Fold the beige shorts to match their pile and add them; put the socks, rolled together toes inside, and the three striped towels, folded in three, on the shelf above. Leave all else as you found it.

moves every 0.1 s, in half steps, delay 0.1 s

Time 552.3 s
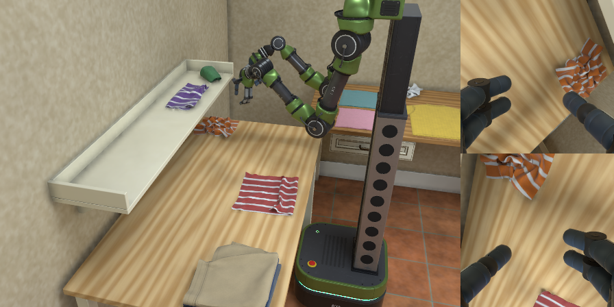C530 R522707788469595502593530521050t500466646i512533647m488533647e623711769 L508707738472593525453464580049t500534645i512467646m488467647e592710670

R502548498e498550500 L502548498e498550502
R502548498e498550500 L502550498e498550502
R502548498e498550502 L500548498e498550502
R502548498e498550500 L502548498e498550502
R502548498e498550500 L502548498e498550502
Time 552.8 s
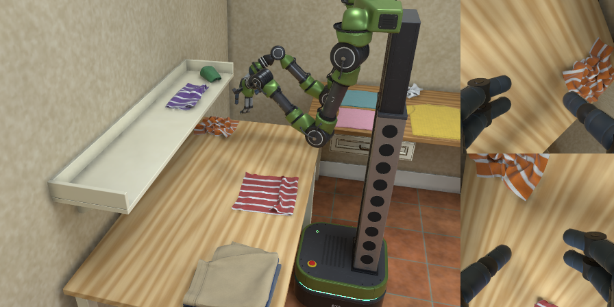C530 R522718788469595502593530521050t500466646i512533647m488533647e623722769 L508718737472593526453464580049t500534645i512467646m488467647e592722670

R502548498e498550500 L502548498e498550502
R502548500e498550500 L502548498e498550502
R502548500e498550502 L502548498e498550502
R500548500e498550502 L502548500e498550502
R500548498e498550500 L502548500e498550502
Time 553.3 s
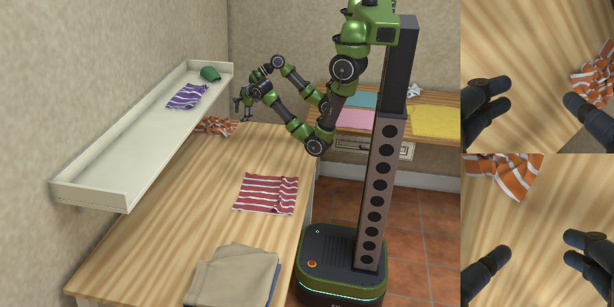C530 R522729788469595502593530521050t500466646i512533647m488533647e622734769 L508729737472593526453464580049t500534645i512467646m488467647e592733670

R502548498e498550500 L502548500e498550502
R502548498e500550500 L502550498e498550502
R502546498e498550502 L502546498e496550501
R502536498e491548503 L502536498e491548505
R502524498e491536503 L500522498e491534505
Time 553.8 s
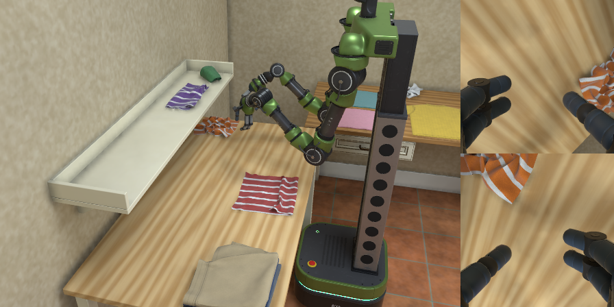C530 R522739788469595502593530521050t500466646i512533647m488533647e622743769 L508739737472593525453464580049t500534645i512467646m488467647e592742670

hold
hold
hold
hold
hold
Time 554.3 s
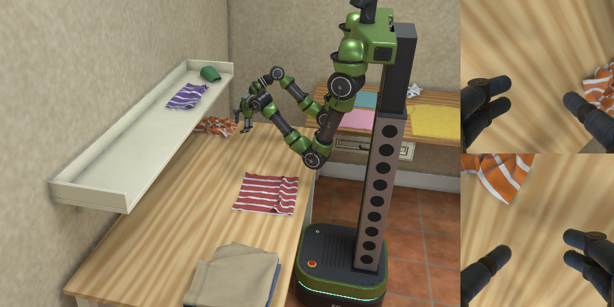C530 R522742788469595502593530521050t500466646i512533647m488533647e621747770 L508742737472593526453464580049t500534645i512467646m488467647e591747670

hold
R497508522t500497500i500503500m500503500 L498510524t500503500i500497500m500497500
R493516543498502500500 L497518548502502500500
R491524557 L494524566504502499500
R491526561496502501500i500501500 L493526570504502499500m500499500
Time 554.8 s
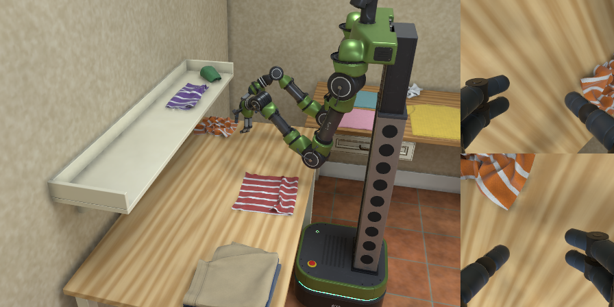C530 R522744792469595501593530520054t500464646i512535647m488535647e621747771 L507744742472592526453463580054t500536645i512465646m488465647e590746672

R491524561498502502500 L493526570504502501500
R491524561498504502500 L494526568506504501500
R489524559498504500500 L494524568
R489524559 L494524568506502499500
R491524559498502500500 L494524568504502499500
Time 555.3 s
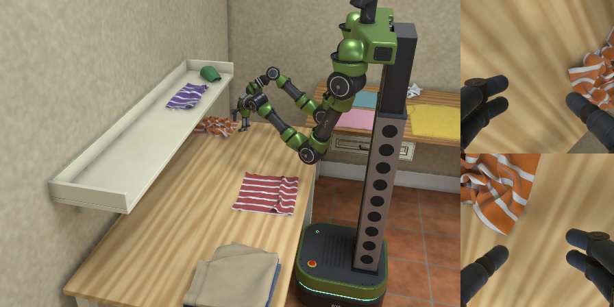C530 R519750806469595500594531518055t500463646i512535647m488536647e619746775 L505750758473592530454461580055t500536645i512464646m488465647e587745677

R491524559498502500500 L492524568506502501500
R491524559498502500500 L492526566506502501500
R487524559498504502500 L492526566
R475528555498502502500 L482526564504502499500
R462532551 L468526564504504499500
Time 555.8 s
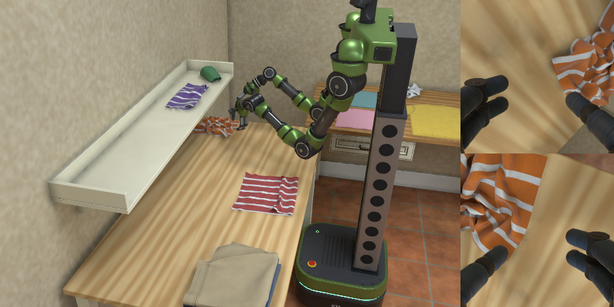C530 R516756820469595498594531515055t500463646i512535647m488536647e616745780 L503756774474591533455459579055t500536645i512464646m488465647e584742684

R450534547498500500500 L460528563504504499500
R446536546 L456528560504502499500
R449536545498500500500 L456526560505502497500
R449534545 L457526558505502497500
R451534545 L458526560504502499500
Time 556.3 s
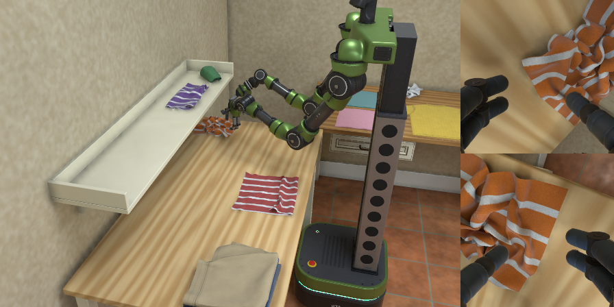C530 R505765831470595496594531515055t500463646i512535647m488536647e608740787 L494763789477591536456458579055t500536645i512464646m488465647e575735693

R453532543500500500500 L461526555504502499500
R467522529 L474516536
R484508514500500502500 L487506516
L498500502502500500500
R503496496
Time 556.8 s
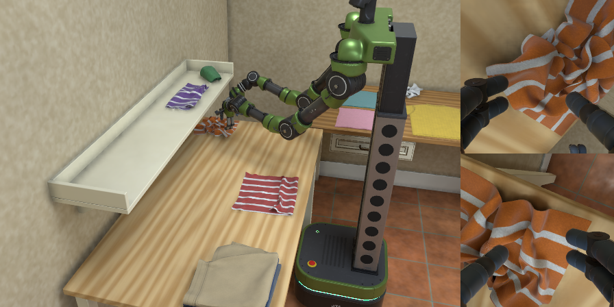C530 R496770839469595495594531515055t500463646i512535647m488536647e600734793 L487768798479590538456457579055t500536645i512464646m488465647e568727701

hold
hold
hold
L500498498
R499498496 L499498496
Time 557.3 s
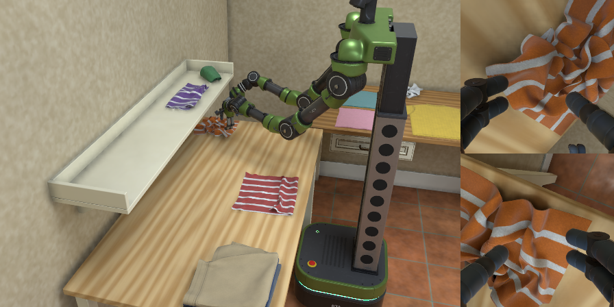C530 R497770838469595495594531515055t500463646i512535647m488536647e600735793 L487768798479590538456457579055t500536645i512464646m488465647e568727701

hold
hold
hold
R500504498 L501504504
R497510495 L500512510
R495514493 L500516516
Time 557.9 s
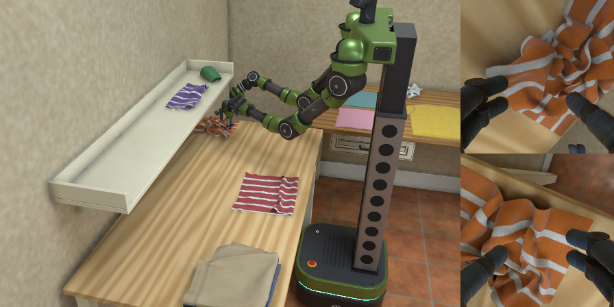C530 R496771838469595495594531515055t500463646i512535647m488536647e600735793 L487768798479590538456457579055t500536645i512464646m488465647e567726701

R495514493 L498518516
R495514495500500502500 L498518516498500500500
R497514495 L498518516
R499516496 L500518510
R501518496 L501518504
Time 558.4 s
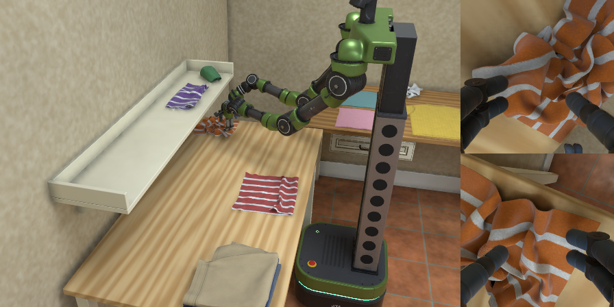C530 R495775837468595495594532515055t500463646i512535647m488536647e600734793 L486773803479591537456458579055t500536645i512464646m488465647e565722706

R501518496 L502520498498500500500
R501518496 L502520498
R502518498 L502520498
R502516498 L502518498498500498500
R502512498
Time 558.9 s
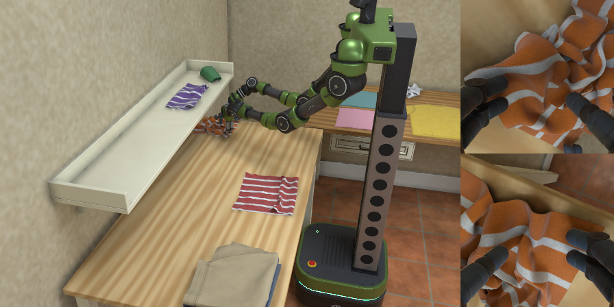C530 R495779837468595495594532515055t500463646i512535647m488536647e600735793 L486778803480591536456458580055t500536645i512464646m488465647e564720707

L503504496
hold
hold
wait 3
R500496498
R502494498 L503496496
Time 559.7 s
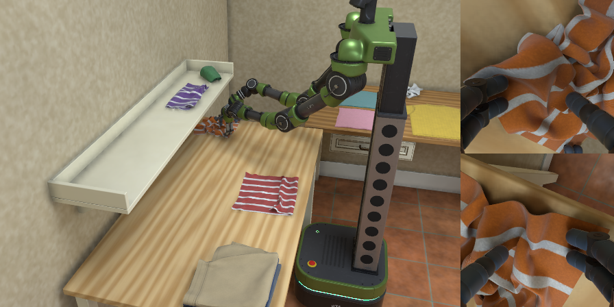C530 R495781837468595495594532515055t500463646i512535647m488536647e600735793 L486779803480591535456459580055t500536645i512464646m488465647e563720707

hold
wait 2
L502496498
R501500496
L502498498
L502500498
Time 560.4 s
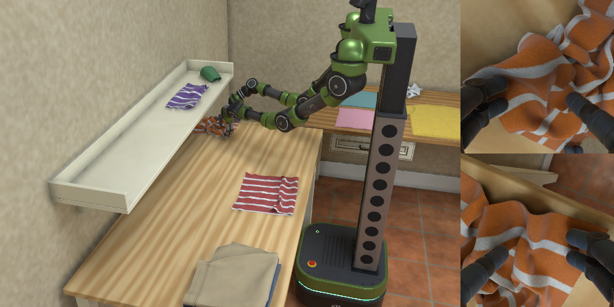C530 R495780837468595495594532515055t500463646i512535647m488536647e600735793 L486779803480591535456459580055t500536645i512464646m488465647e564720707

R500498498
hold
R501500496 L503498496
R502500486 L504500488
R506502477 L505502479498498500500
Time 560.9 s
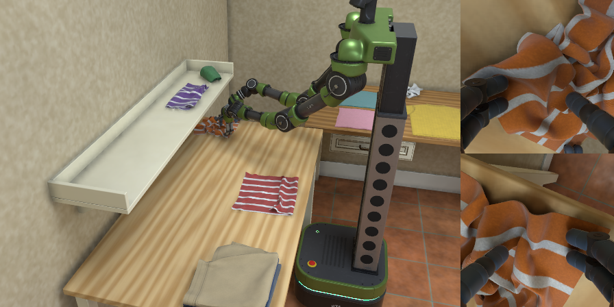C530 R495781837468595495594532515055t500463646i512535647m488536647e600735792 L486780803480591535456459580055t500536645i512464646m488465647e564720707

R507500471 L507504471
R509500469 L507502469498498500500
R509500469500498498500 L509506469496498497500
R509500469 L507506471
R507500469m500501500 L507506471496498497500
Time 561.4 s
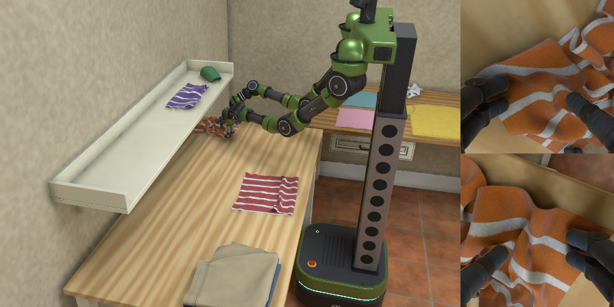C530 R496781830469595495594531516055t500463646i512535647m488535647e603737789 L487781797481592533454462580054t500536645i512465646m488466646e566725703

R507500469 L507508469
R507502469500498500500 L507508467496498499500i500498501m500497501
R509502469500498498500 L509510467496496497500i500497501m500496501
R509502469 L509510467i500496501m500494501
R509502469500498498500m500502500 L509512467496498497500i500495501m500493501
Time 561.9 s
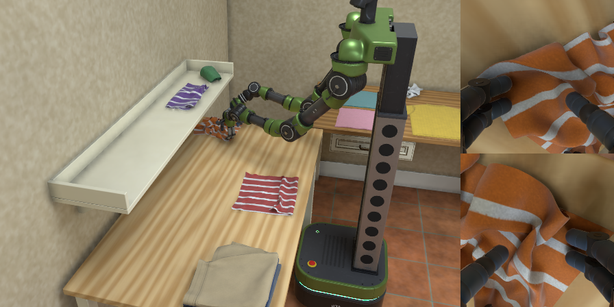C530 R498781824470595495594530517054t500463646i512535646m488534647e605739785 L488781791481593531452464580051t500536645i512468646m488469646e569729699

R507502469 L507512467496498497500i500494501m500492501
R507502469 L507514467496498497500i500493501m500491501
R507502469 L509514465496498497500i500492501m500490501
R509502469500498498500 L509514465496498497500i500491502m500489502
R507502467i500501501m500503500 L510514463496498497500i500490502m500489502
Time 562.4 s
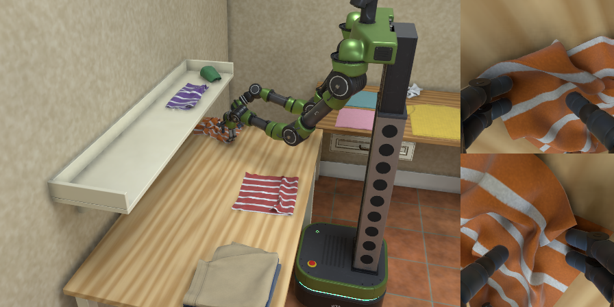C530 R499781818471595495594530517054t500463646i512535646m488535646e607741783 L489781785482594529450466580051t500536645i512468646m488468646e571731696

R507502467i500502501 L509516465496498497500i500489502m500488502
R507502469 L510516463496498497500i500489501m500488501
R509502469 L510516463496498497500i500489501m500487501
R509502469500498498500m500502501 L510516463496498497500i500488501
R509502469 L512516463496498497500i500488501m500487501
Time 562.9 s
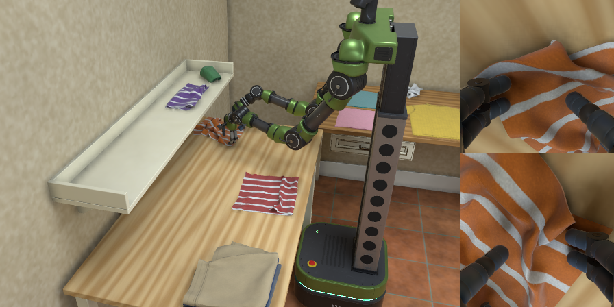C530 R501781812472596495594529518055t500463646i512535647m488536646e610743779 L491781778483595526448469580053t500536645i512466646m488466646e573734692

R507502469i500503500 L512516463496498497500m500487502
R507504469498498500500 L509516465496498497500i500489501
R505502479m500501501 L508516475
R504502488
R501504496500500500500
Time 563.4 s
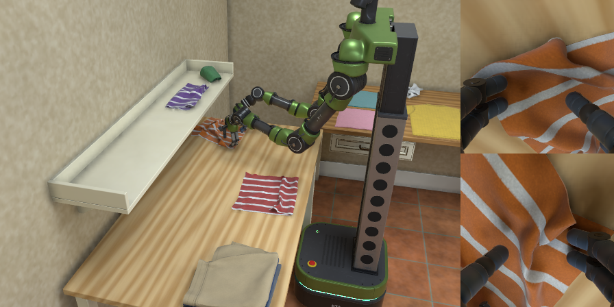C530 R502781806473596494594528520056t500463646i512536647m488536647e612744777 L492781772484596523446472580056t500536645i512463646m488464646e575737688

R500504498i500501500
hold
R501502496t500502500i500498500m500499500 L503516490i500495501m500494501
R502502490500502500500t500504499i500497500m500497499 L503512480500498502500t500496499i500501500m500501500
R503502480500506500500t500503500m500496500 L505510468500496502500t500497500i500503500m500502500
R504502474500508500500t500504500i500497500m500497500 L504510462500494502500t500496499i500502500m500502500
R505500468500508500500t500510498i500493499m500492499 L502510460500492500500t500492499i500505500m500505500
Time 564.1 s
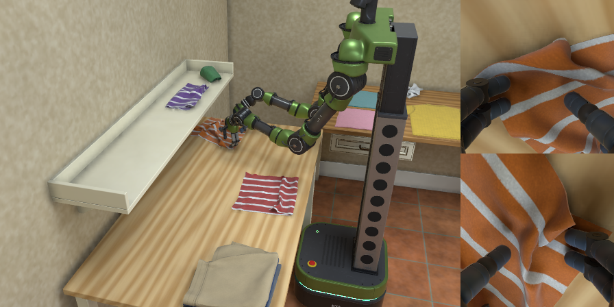C530 R502782805473596495594527519050t500466645i512534646m488533646e612744776 L492782770484596523446472579049t500534645i512467646m488468646e577738687

R505500468500508500500t500502500i500499500m500499500 L500508460500492500500t500499500i500500501m500500501
R505500468500510500500t500507498i500494499m500494499 L500508460500492500500t500496500i500502501m500502501
R503500468500510500500t500500501i500498501m500498501 L498508461500492500500t500502501i500496502m500496502
R503502468500510500500t500503500i500498500m500497500 L500510462500492500500t500501501i500498502m500497502
R503502468500508500500t500511498i500492499m500492499 L500510462498492500500t500500501i500495502m500495502
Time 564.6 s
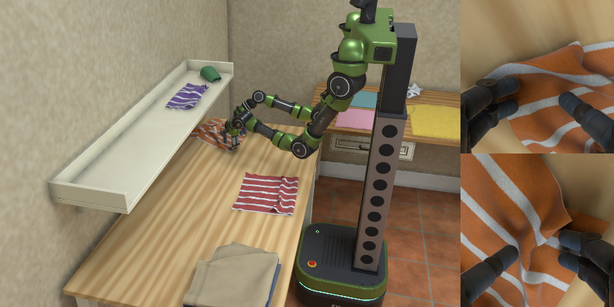C530 R503782798473596496596527512036t500474644i512528646m488527646e616746773 L492782762483596522441472576037t500529645i512475645m488476645e580741682

R503502468501508496500t500501500i500499500m500499500 L500512460496492497500m500494502
R501504470501508494500t500507498i500493499m500493499 L498512461495492495500t500499500i500493502m500492502
R498504471502508490500t500495502i500501501m500502501 L497512465493492493500i500492502m500491502
R496506475502506486500 L498512473487494490500i500491502m500490503
R495504481501506480500m500504501 L497512479484496487500i500490502m500489503
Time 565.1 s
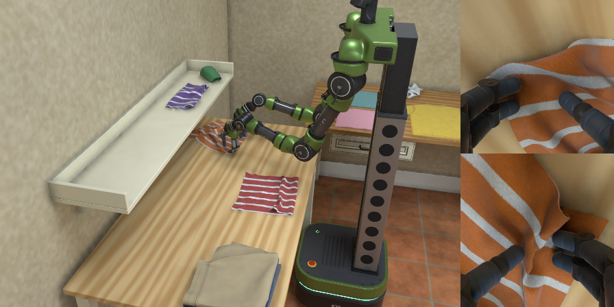C530 R504783791476597498597524506025t500479644i512522645m488521646e616746770 L492783754484597518436475572036t500529646i512476646m488476645e581742680

R496506487502504476500m500504501 L498512486482498485500i500489502m500489503
R495506493500502474500i500503501 L499510492480498483500i500490502m500489502
R496506497500500474500m500504501 L501510496481500481500m500489502
R498504498500500476500i500503501m500504501 L500508500480500483500m500490502
R500502498501500482500m500504501
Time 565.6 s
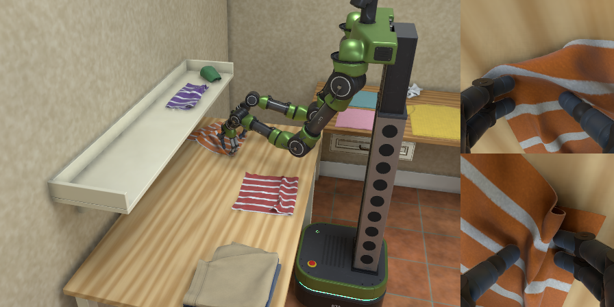C530 R503784789493600500600507503032t500475646i512523646m488523646e607743771 L491783752495600505432493573042t500529646i512470647m488471647e575738684

Ri500503501 L502506498493500495500
Li500498500m500495501
Ri500502501 Li500499500m500496501
Lm500497501
Lt500498500i500500499m500499500
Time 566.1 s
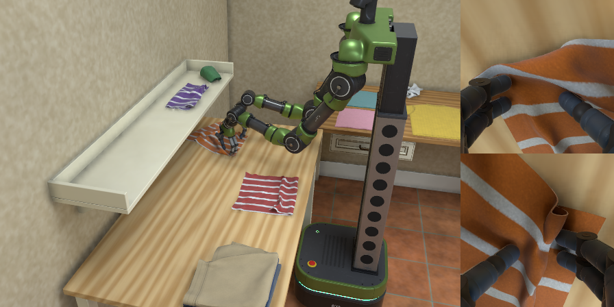C530 R503784789501600500600499503034t500474646i512526647m488526647e603741771 L491783752500600499432501573045t500529646i512467647m488468647e572736687

Lt500495499i500505499m500504499
R502500500500500502500i500501501m500500501 L503502496504500503500t500495499i500505499m500504499
R504494501501500506500i500501500 L505494495509500507500t500499499i500503499
R506490499500500512500i500501500 L507488495514500512500t500503500i500501500m500501500
R508486499500498514500i500500499 L509484493518500517500t500505500i500499500
R510486500500498514500t500502499i500497499m500497499 L507482493518500517500t500506501i500497501m500498501
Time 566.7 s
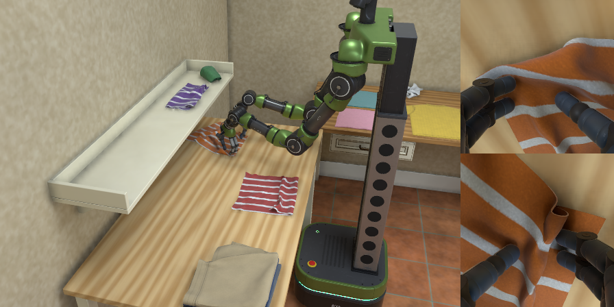C530 R503783789498600500600502503035t500474646i512526647m488526648e605742771 L492783751497600503432496573038t500526645i512472646m488471646e574738685

R512488504500500514500t500506499i500494499m500494498 L503482490518500517500m500498500
R513492506500500514500t500501500i500499500m500497499 L502484490520500517500
R513492508500500514500t500505499i500497499m500494499 L500486490520500517500
R515494508500500512500t500499500i500500501m500500501 L502488490516500515500
R515496510t500504499i500496499m500497499 L501490492511502510500
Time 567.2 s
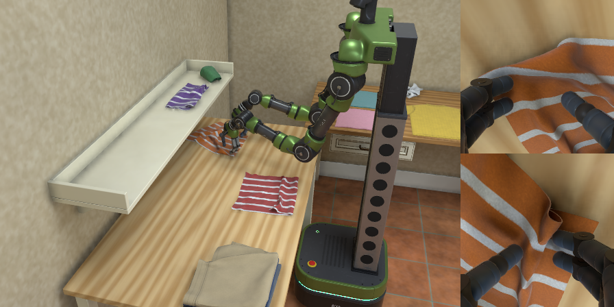C530 R505781790487599500599513504027t500478645i512522646m488521646e612745770 L492779750484597517434476571046t500532646i512469647m488469646e582743678

R511502510t500499500i500501500m500500501 L501498494502500502500
R505508507500500498500t500504499i500497499m500496499 L498512498493500493500
R502512502499500494500t500499500i500500501m500500501 L496522501484500485500
R500512500500500488500t500503500i500497500m500498499 L495524505477500478500
R498508500501500482500t500498501i500500501m500502500 L497520506473500476500
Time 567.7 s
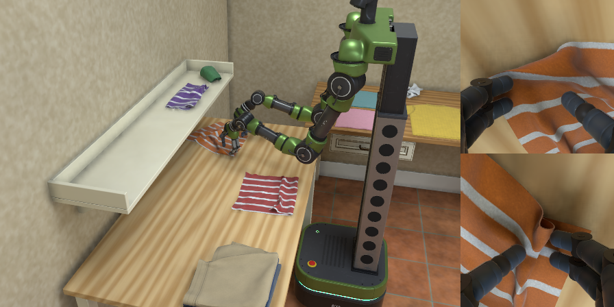C530 R507782792486599500599514504022t500481644i512520646m488518646e614745771 L491780749484597517434477571046t500532646i512469647m488469646e582743677

R498506498501500478500 L497512504473500476500
R498502498501500478500 L500508502479500481500
hold
L502502498495500495500
Lm500499501
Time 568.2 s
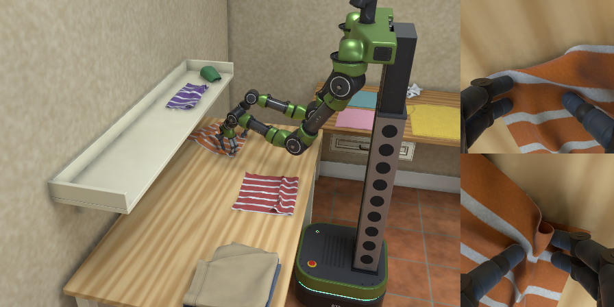C530 R506784792500600500600500504024t500479645i512520647m488520646e607743772 L491784750500600500432500573046t500532646i512469647m488470646e572737685

Li500499500
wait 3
R500500500 Lm500498500
hold
R500500500
R502500500
hold
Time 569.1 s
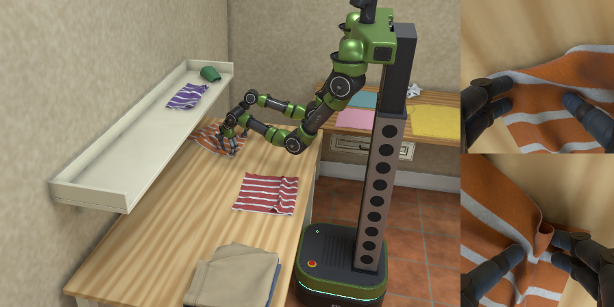C530 R506784792501600500600499504024t500479645i512520647m488520646e606742772 L491784749501600499432501573046t500532646i512469647m488469646e572736686

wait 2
R500502498 L500502498
R500504498i500501499 L500504498
hold
R502504500 L502506498
R502506500 Li500499500m500498501
Ri500501501 Lt500497500i500502500m500501501
Ri500502501m500501501 L502506500t500495499i500503500m500503500
Rt500503499i500499500m500499500 Lt500489498i500508499m500508499
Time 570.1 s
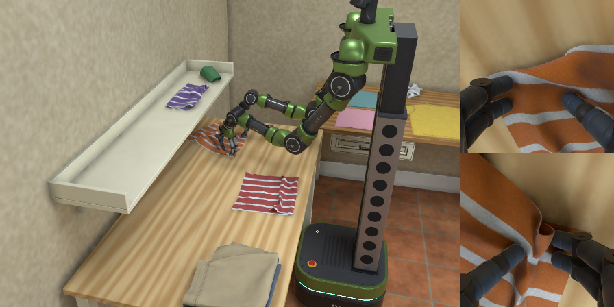C530 R506784792500600500600500504024t500479645i512520646m488520646e606742772 L491784749501600499432501573045t500532646i512469646m488470646e572736686

Rt500506498i500497499m500496499 L502506502t500481494i500515496m500515496
R500506498t500505499 L502506502t500477492i500520495m500519495
R500506498i500498500 L501504504t500482493i500516496m500516496
Rt500500501m500499501 L501502504t500491498m500509499
Rt500499501i500500501m500500501 L502502502t500498501i500504500
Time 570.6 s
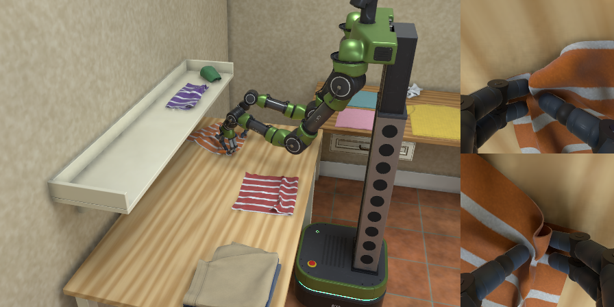C530 R506784792501600500600499504017t500484644i512518645m488517645e606742772 L491785750501600499432501573004t500508638i512488642m488487642e572736686

L502504502t500503504i500501502m500500502
Rt500503499i500497500m500497500 Lt500504503i500500502m500499502
Rt500505498i500496499m500496499 L504506503t500503503
R501506496t500511496i500492498m500492498 L504506503t500500501i500501501m500501501
Rt500515493i500488496m500488496 L503506505t500498500i500502500m500502501
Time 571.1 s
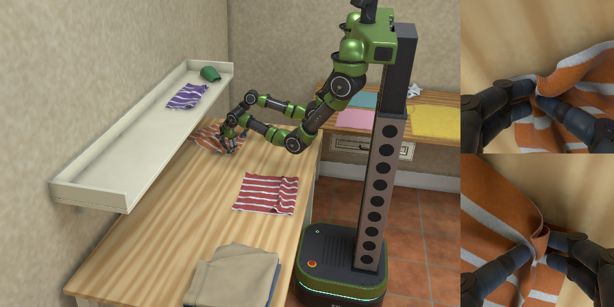C530 R506784792501600500600499504012t500486644i512516645m488515645e606742772 L491784750500600500432501573003t500509642i512489644m488489643e572736686

Rt500517492i500486495m500486495 Lt500492497i500507498m500507499
R500504498i500488496m500488496 L503506505t500489495i500509497m500509497
R501504496t500513494i500489496m500488496 Lt500485492i500513495m500512495
R501506496i500488496 L504506503t500485492i500514495m500512495
Rt500514493m500488495 L504506503
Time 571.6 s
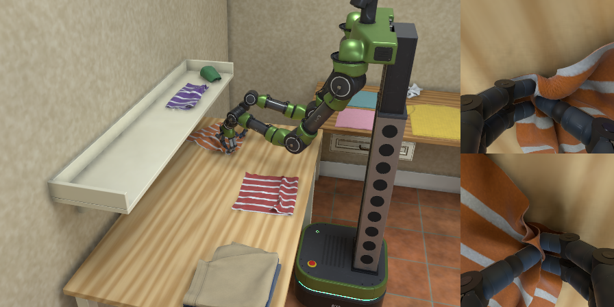C530 R506785791500600500600500504000t500494640i512509643m488508643e606742772 L491784751500600500432501573000t500507641i512491644m488492643e572736687

R501506496 L505506505m500513495
Ri500488495m500487495 Lt500485492
hold
hold
hold
hold
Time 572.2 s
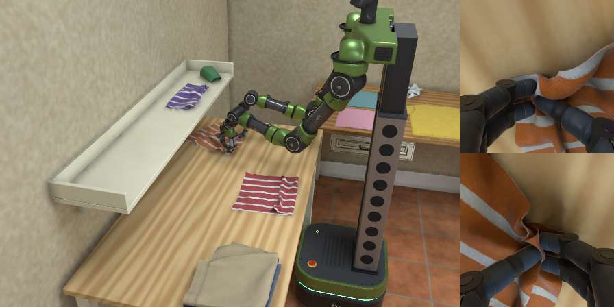C530 R506785791500600500600500504000t500495641i512508643m488507644e606742772 L492784752500600500432501573000t500507641i512492644m488492644e572736687

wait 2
R503500496500498502500 L505500497502502502500
R503494494501496506500 L507494495501502506500
R505488493503494509500 L507488493503502509500i500514494
R507482491503494509500t500515493i500488495 L511482494503502509500t500484492
R514478486501492508500 L518476489505504509500
R523476481501492508500 L527476482505504507500
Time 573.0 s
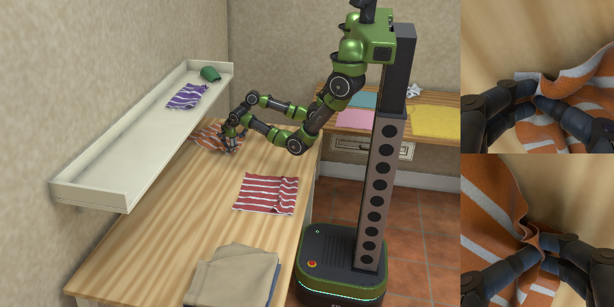C530 R507783790496600501600504507000t500495641i512508644m488507644e610744771 L493782751496600501433496574000t500506641i512492644m488492644e576739684

R530478478499490508500t500515492i500486494m500486494 L532474479505504507500m500513494
R532478477499488508500 L534474477505504505500
R532478477499488508500 L534474479505504505500
R532478477499488508500 L534474477505504505500
R536476475497488506500 L538472474506506503500
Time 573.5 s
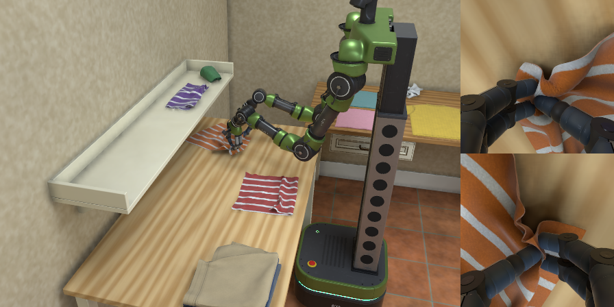C530 R512778786490599500598510514000t500495641i512508644m488507644e617746769 L499777747491599505436490576000t500506641i512492644m488492644e582742679

R543472472496488501500 L545470471504508501500
R547470471496488501500 L549466469505508497500
R550470467494488499500 L552466467505508497500
R549470469494486499500 L552466467505508495500
R547470469494486499500 L552468467505508495500
